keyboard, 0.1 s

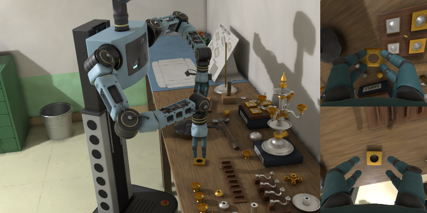R 112 901 1375, 0 100 0, -12 0 -99, 60, tips 19 -38 131, 19 38 131, -19 38 131, -19 -38 131. L 160 855 1808, -6 99 -8, 35 10 93, 29, tips 19 22 130, 19 -22 131, -19 -23 131, -19 22 130. Base. Camera 967, -3 45 89, 100 6 0

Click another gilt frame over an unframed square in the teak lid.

R> x1 L> d4 f7 w13 i1 q2 l1 x15 thumb 0 -1 -1 index 0 1 -1 middle 0 1 -1 ring 0 -1 -1
